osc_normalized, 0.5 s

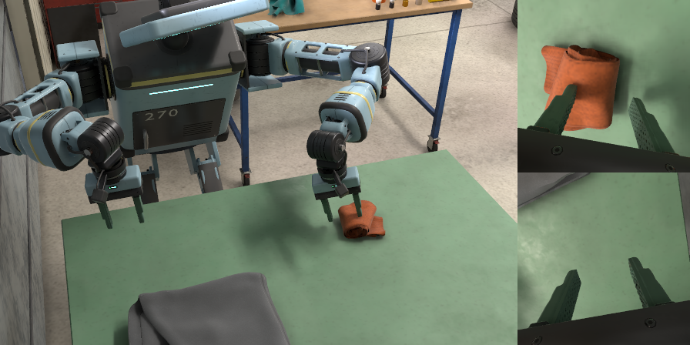R 574 -216 174, 2 11 -99, -15 -98 -11, 58. L 560 318 45, 10 25 -96, -36 -89 -27, 63. Base. Camera 1702 -267 1091, -77 24 -59, 30 95 0

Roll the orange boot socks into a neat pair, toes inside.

[0.000, 0.000, 0.000, 0.000, 0.000, 0.000, -0.06, 0.003, 0.004, -0.109, 0.062, -0.020, 0.003, -0.02, 0.000, 0.000, 0.000]
